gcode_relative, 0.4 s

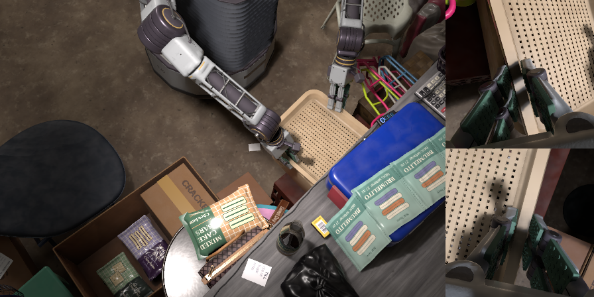R 747 -342 572, 36 18 -91, 2 -98 -19, 18. L 726 -82 574, 38 -48 -79, 2 -85 53, 16. Camera 1066 -937 2283, -27 25 -93, 70 72 -1

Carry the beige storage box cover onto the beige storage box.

T1 G91 G1 X-0.2 Y0.2 Z3.4 A0.5 B0.0 C-0.2 S0.0
T2 G91 G1 X0.3 Y-0.5 Z4.8 A-0.2 B-0.1 C0.4 S1.1
